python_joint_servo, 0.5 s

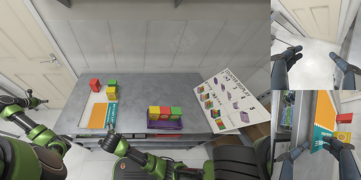R joints -68 0 114 -12 -102 42, 352 176 878, 77 32 -56, 52 21 83, 36, tips 0 -27 146, 12 26 147, -12 25 147. L joints 57 28 93 38 -104 46, 502 715 981, 52 51 -69, 33 -86 -38, 72, tips 0 45 145, 12 -44 147, -12 -44 147. Torso joints 589. Base. Head 0 50. Camera 109 3 1590, 64 0 -77, 0 -100 0
right.servo_j([-1.190, -0.001, 1.994, -0.201, -1.787, 0.735])
right.gripper.move(0.036)
right.move_thumb(0.000, -0.027, 0.146)
right.move_index(0.012, 0.026, 0.147)
right.move_middle(-0.012, 0.025, 0.147)
left.servo_j([1.002, 0.492, 1.623, 0.670, -1.812, 0.807])
left.gripper.move(0.072)
left.move_thumb(0.000, 0.045, 0.145)
left.move_index(0.012, -0.044, 0.147)
left.move_middle(-0.012, -0.044, 0.147)
torso.move(0.589)
base.move(0.000, 0.000, 0.000)
head.move(0.000, 0.880)

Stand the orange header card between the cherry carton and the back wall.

right.servo_j([-1.188, 0.008, 2.003, -0.220, -1.790, 0.726])
right.move_middle(-0.012, 0.026, 0.147)
